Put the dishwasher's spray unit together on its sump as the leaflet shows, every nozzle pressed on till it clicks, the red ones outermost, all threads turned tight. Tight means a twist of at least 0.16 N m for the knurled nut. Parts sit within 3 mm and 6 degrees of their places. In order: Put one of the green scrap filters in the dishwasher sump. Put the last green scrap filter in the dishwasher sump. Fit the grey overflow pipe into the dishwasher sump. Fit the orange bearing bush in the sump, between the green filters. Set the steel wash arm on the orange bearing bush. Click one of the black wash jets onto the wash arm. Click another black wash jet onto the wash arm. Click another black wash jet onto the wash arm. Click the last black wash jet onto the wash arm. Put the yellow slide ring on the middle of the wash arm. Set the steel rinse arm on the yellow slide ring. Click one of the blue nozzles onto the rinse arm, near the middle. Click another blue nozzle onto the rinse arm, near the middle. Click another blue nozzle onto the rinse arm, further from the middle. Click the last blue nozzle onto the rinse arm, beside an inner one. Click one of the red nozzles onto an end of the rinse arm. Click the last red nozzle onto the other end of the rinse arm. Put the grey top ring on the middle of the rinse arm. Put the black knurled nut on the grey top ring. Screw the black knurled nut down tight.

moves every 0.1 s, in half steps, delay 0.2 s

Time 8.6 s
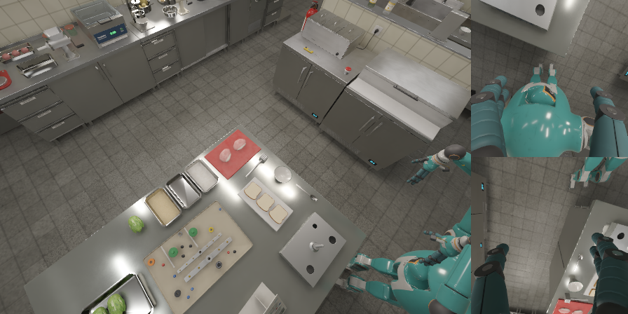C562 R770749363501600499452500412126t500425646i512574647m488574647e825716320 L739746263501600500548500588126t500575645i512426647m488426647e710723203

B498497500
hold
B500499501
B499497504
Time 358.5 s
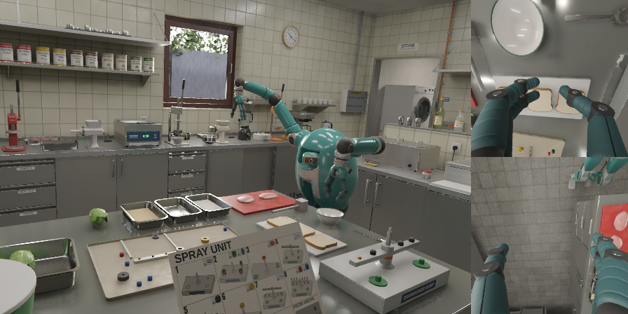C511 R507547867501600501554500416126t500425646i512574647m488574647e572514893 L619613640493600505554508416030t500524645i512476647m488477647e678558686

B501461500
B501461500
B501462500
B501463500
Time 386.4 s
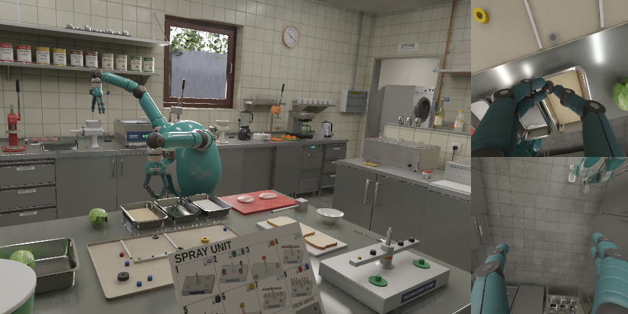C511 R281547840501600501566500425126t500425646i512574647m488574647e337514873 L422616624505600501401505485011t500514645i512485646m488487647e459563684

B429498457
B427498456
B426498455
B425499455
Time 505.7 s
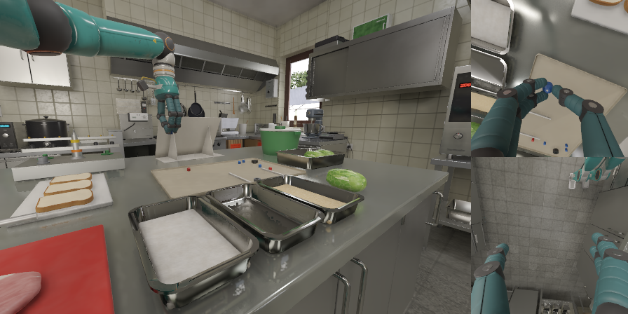C510 R629447194499600499430500571126t500425646i512574647m488574647e573414153 L448503399504600497424505565005t500512645i512488647m488491647e422461332

hold
L500500500
B498500500
B491500499
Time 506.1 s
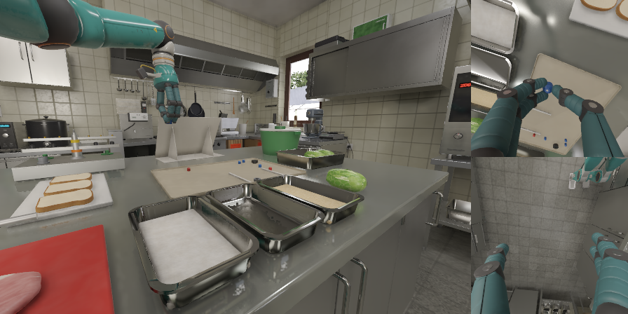C510 R629447194499600499430500571126t500425646i512574647m488574647e573414153 L448498399504600497424505565005t500512645i512488647m488491647e424459333

B481501499
B471502498
B461502497
B453502496
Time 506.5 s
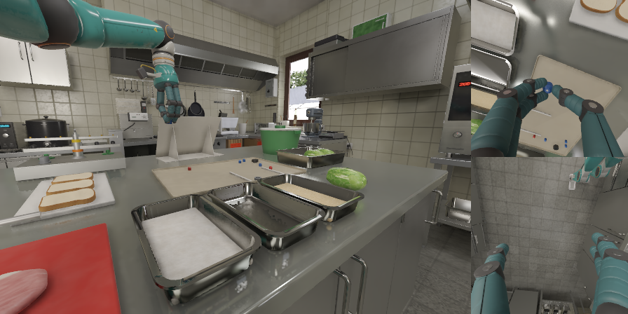C510 R628447193499600499430500571126t500425646i512574647m488574647e571414152 L447498398504600496424505565005t500512645i512488647m488491647e422459331

B447503496
B441503496
B436503496
B433503496
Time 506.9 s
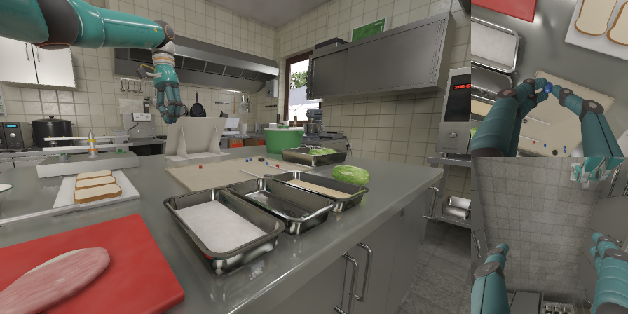C510 R626446191499600499429500571126t500425646i512574647m488574647e569413150 L444497395504600497424505564005t500512645i512488647m488491647e420458328

B432504495
Li500508497 B432504495
B433503495
B436503495
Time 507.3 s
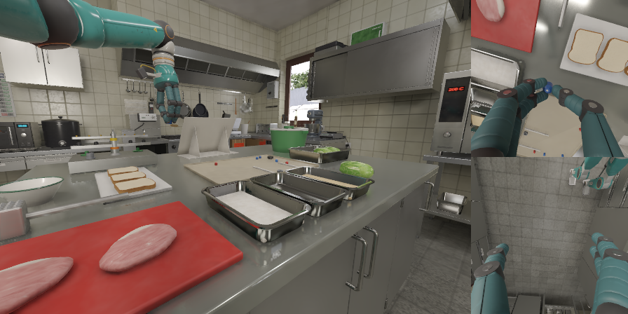C510 R628448194499600499429500571126t500425646i512574647m488574647e571415153 L446498398504600497424505565005t500512645i512488647m488491647e422460332

B440503496
B446503496
B453503497
B461502497
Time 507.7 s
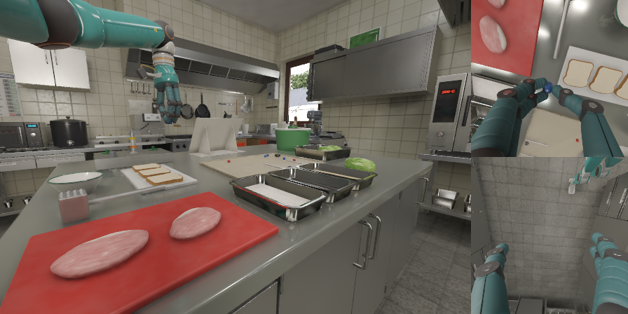C509 R626444187499600499430500571126t500425646i512574647m488574647e570412147 L447495394504600497424505565005t500512645i512488647m488491647e422457328

B470501498
B479501498
B489501499
B496501499
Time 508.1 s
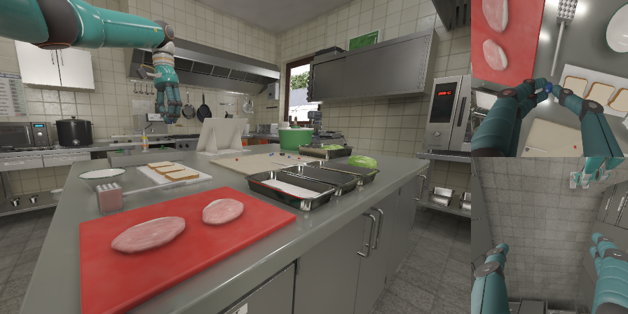C510 R629447194500600499429500571126t500425646i512574647m488574647e573414153 L447498399504600497424505564005t500512645i512488647m488491647e424459332

B496504498
B492509496
B487515494
B483520493
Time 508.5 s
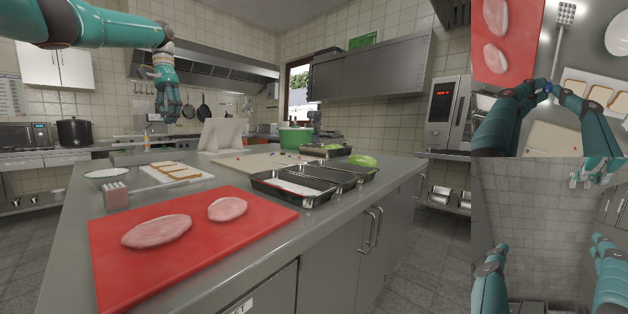C510 R632448200499600499429500570126t500425646i512574647m488574647e576415158 L449498403504600497423505564005t500512645i512488647m488491647e425460336

B479524491
B476527489
B473530487
B471533486
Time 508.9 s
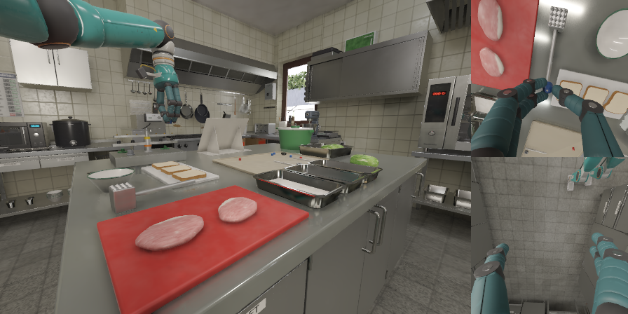C510 R629446197499600499429500570126t500425646i512574647m488574647e573414155 L447497400504600497423505564005t500512645i512488647m488491647e423459333

B469535485
B468537485
B467538485
B468538485
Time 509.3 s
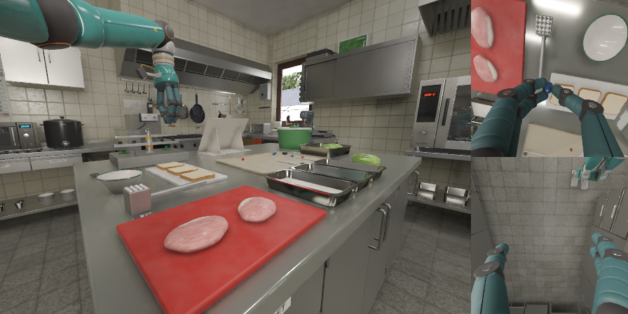C509 R629446200499600499429500570126t500425646i512574647m488574647e573413159 L447497404504600497423505564005t500512645i512488647m488491647e422459337

B468537485
B469535485
B471533486
B474531487
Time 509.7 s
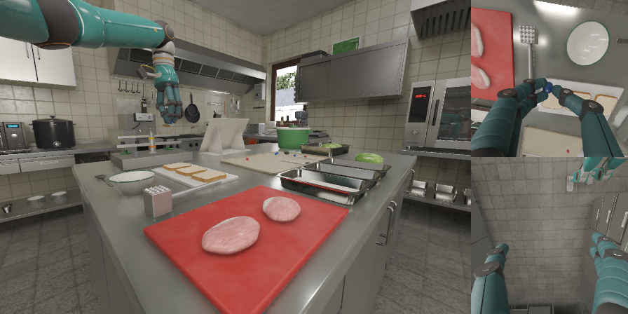C510 R627445195499600499430500571126t500425646i512574647m488574647e571412154 L446496400504600497424505565005t500512645i512488647m488491647e422457333

B476528488
B479524490
Lt500494498i500509496 B483519492
B487515494
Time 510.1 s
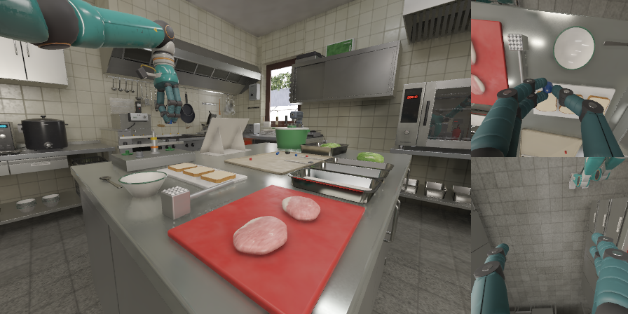C510 R628446193499600499430500572126t500425646i512574647m488574647e571413153 L449496401504600497425505566005t500512645i512488647m488491647e424458334

B490511495
B495506498
hold
B500501500
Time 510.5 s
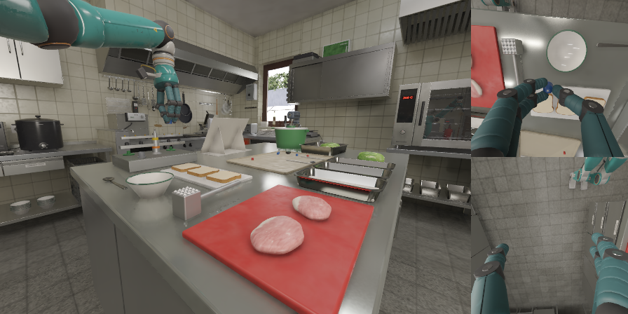C510 R631446196499600499429500570126t500425646i512574647m488574647e575413155 L449497399504600497423505564005t500512646i512489647m488491647e424458333

B500503499
B499506499
B499508499
B499510499
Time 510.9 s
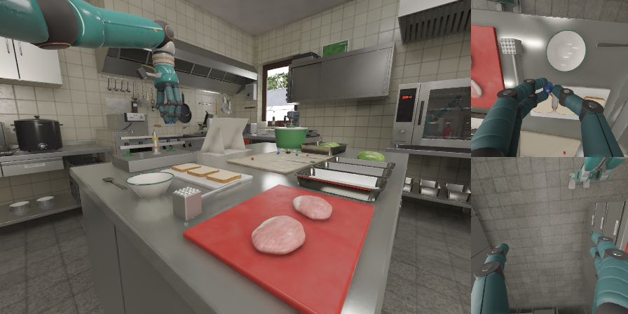C510 R630447198499600499429500570126t500425646i512574647m488574647e574414156 L447497400504600497423505564005t500512646i512489647m488491647e423459334

B499512499
B499514499
B499515499
B499517498
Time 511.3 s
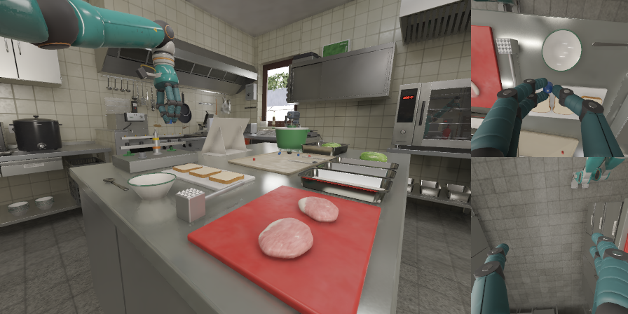C510 R628451195499600499429500571126t500425646i512574647m488574647e572418154 L446501399504600497424505564005t500512646i512489647m488491647e422463333

B499519498
B499521498
B498522498
B498523498
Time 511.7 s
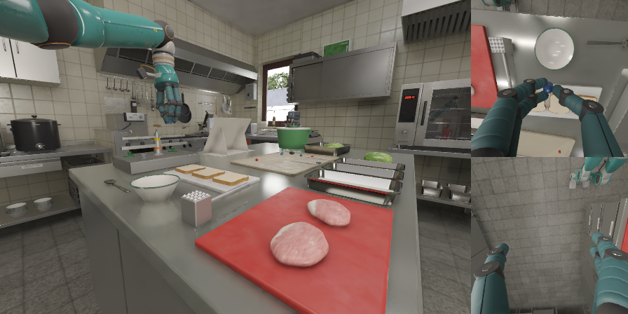C510 R629446194499600499430500571126t500425646i512574647m488574647e573413154 L449497400504600497424505565005t500512646i512489647m488491647e424459333

B498525498
B498527498
B498529497
B499530497
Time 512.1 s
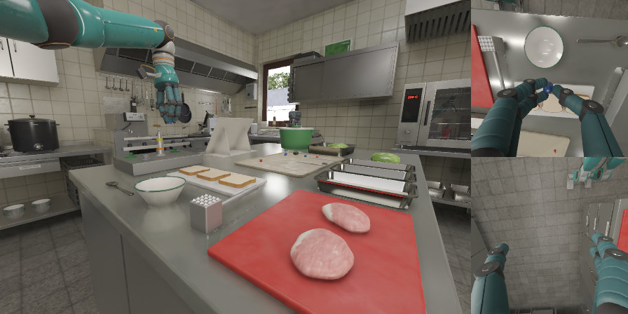C510 R628447191499600499429500571126t500425646i512574647m488574647e572414151 L446498396504600497424505565005t500512646i512489647m488491647e422460330

B498531497
B498532497
B498534497
B498535497
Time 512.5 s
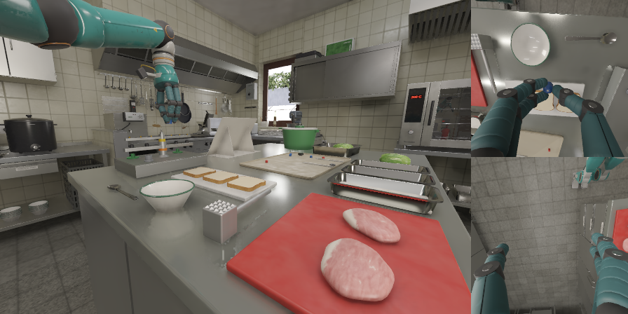C510 R628447195499600499429500571126t500425646i512574647m488574647e571414155 L447498400504600497424505565005t500512646i512489647m488491647e421459334

B497536496
B497536496
B498537497
B498538497
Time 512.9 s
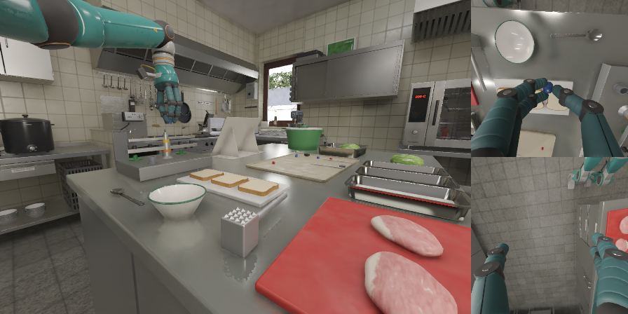C510 R628448194499600499430500571126t500425646i512574647m488574647e571415153 L448498400504600497424505565005t500512646i512489647m488491647e423460333

B498539496
B497540496
B497540496
B497540496
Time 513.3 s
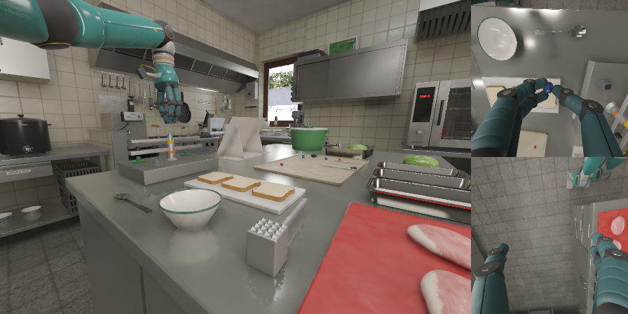C510 R629446196499600499429500571126t500425646i512574647m488574647e573413155 L448496400504600497424505564005t500512646i512489647m488491647e423458333

B497540496
B498541496
B498541496
B497541497
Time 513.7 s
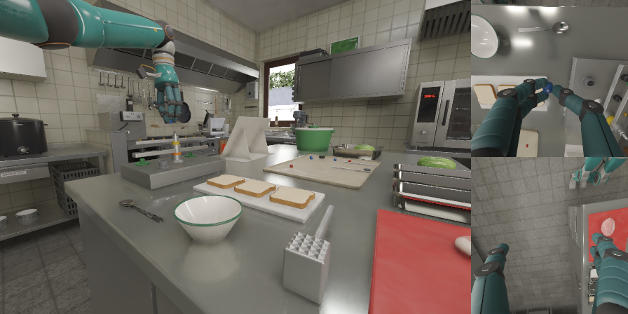C510 R623446195499600499430500571126t500425646i512574647m488574647e567413154 L443497401504600497424505565005t500512646i512489647m488491647e418459334

B497541497
B497541496
B497541496
B498540496
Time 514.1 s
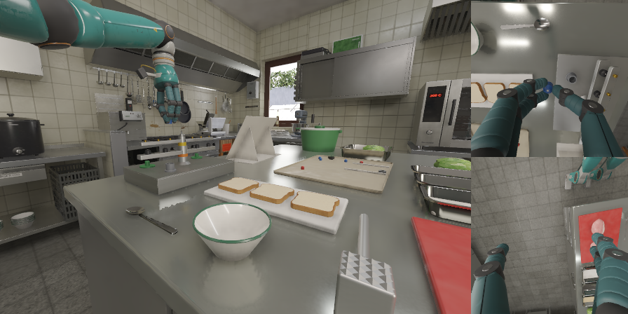C510 R628446197499600499430500571126t500425646i512574647m488574647e571413156 L448496402504600497424505565005t500512646i512489647m488491647e423458336

Lt500493497i500507497 B498540496
B497539496
B497539496
B498538497
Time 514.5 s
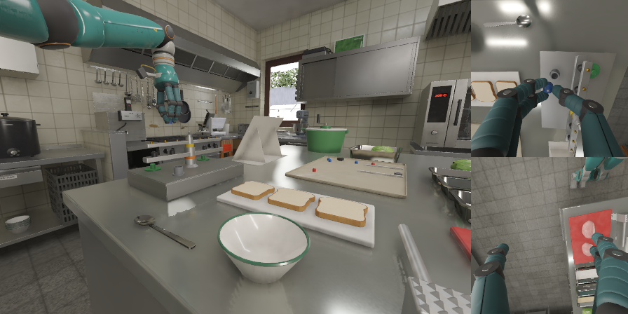C510 R630447196499600499429500570126t500425646i512574647m488574647e572414156 L448498400504600497424505564005t500512646i512489647m488491647e423459335

B498537497
B498536497
B497535496
B497534497
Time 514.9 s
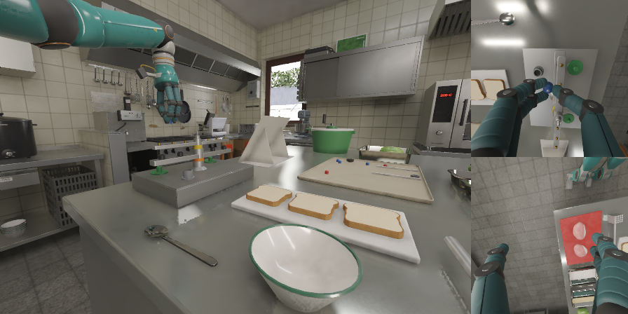C510 R626444196499600499429500571126t500425646i512574647m488574647e570411154 L444495400504600497424505564005t500512645i512489647m488491647e420456333

B498533497
B498532497
B498531497
B498529497
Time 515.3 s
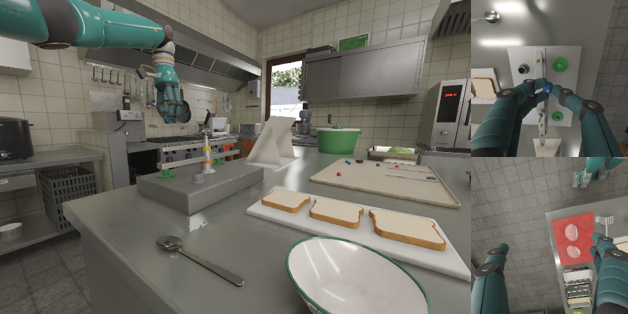C510 R632447196499600499429500570126t500425646i512574647m488574647e575414156 L449497399504600497423505564005t500512645i512489647m488491647e424459334

B498528497
B498526498
B499525498
B499523498
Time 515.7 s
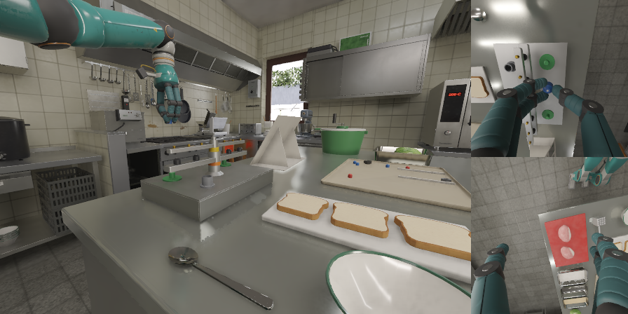C510 R628445197499600499429500571126t500425646i512574647m488574647e572412155 L447496401504600497424505564005t500512645i512489647m488491647e423458334

B499522498
B498520498
B498518498
B499516498
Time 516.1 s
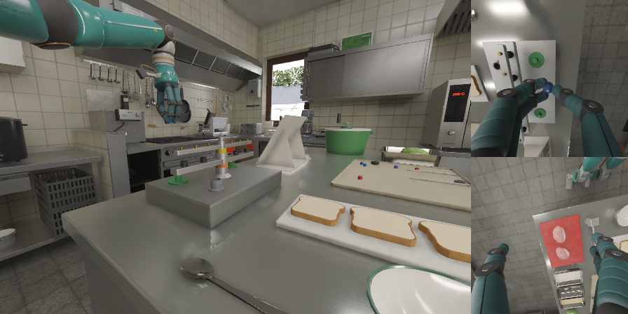C510 R628446194499600499430500571126t500425646i512574647m488574647e571413154 L448497399504600497424505565005t500512645i512489647m488491647e422458333

B499515499
B499513499
B500511499
B500509499
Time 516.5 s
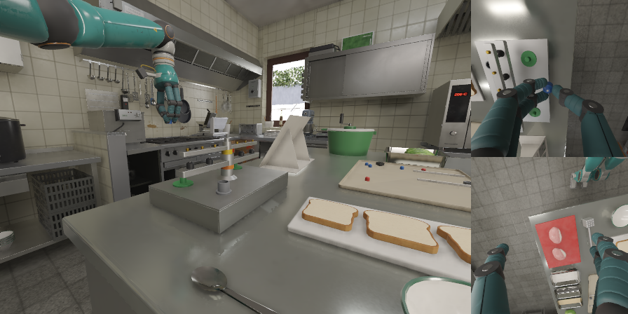C510 R628446194499600499430500571126t500425646i512574647m488574647e572413153 L448497399504600497424505565005t500512645i512489647m488491647e424459333

B499507499
B499504499
B500502500
hold
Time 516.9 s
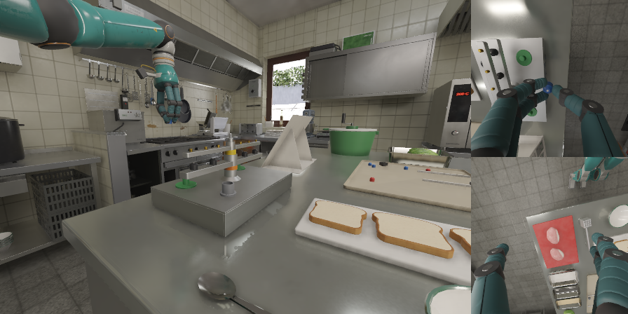C510 R628445195499600499430500571126t500425646i512574647m488574647e572412154 L448496400504600497424505565005t500512645i512489647m488491647e423458334

hold
hold
hold
L516480494
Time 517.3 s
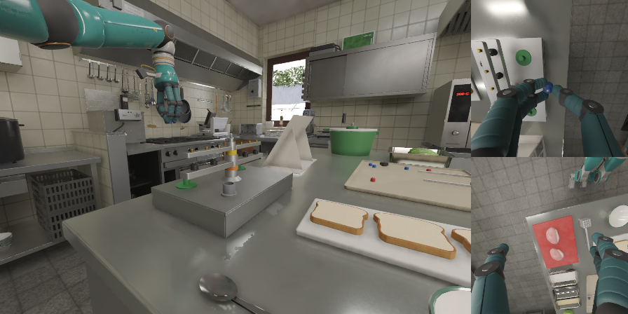C510 R628445194499600499430500571126t500425646i512574647m488574647e572412154 L449496400504600497424505565005t500512645i512489647m488491647e424458334

L536462486498498500500
L566466474496496502500
L590482465496494504500
L604502461496494504500
